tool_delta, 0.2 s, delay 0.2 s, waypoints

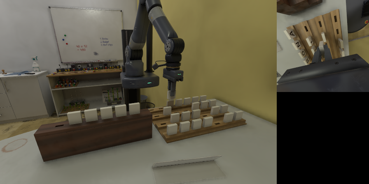R 162 213 591, 0 100 0, -27 0 96, 12. Base. Camera 359, -1 32 95, 100 3 0

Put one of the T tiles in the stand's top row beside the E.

R597481469500500502488 B500501500
